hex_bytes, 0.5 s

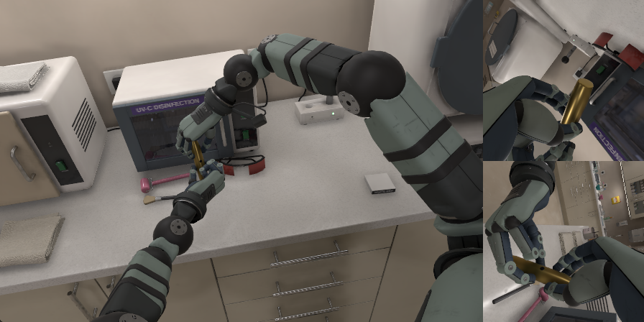R -145 445 589, -24 94 23, -83 -8 -55, 16, tips 13 23 105, 18 52 105, 3 52 105, -10 45 102. L -139 482 577, -34 -1 94, -94 -2 -34, 16, tips 12 -23 104, 20 -51 105, 6 -52 105, -9 -36 47. Camera 642, -7 63 77, 99 10 0

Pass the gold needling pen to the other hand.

7FB7F37F2800800800FD08008008008008008008008008008008008007FB8097F3800800800F7F7F38C983B8127B781B80D79C824800800800
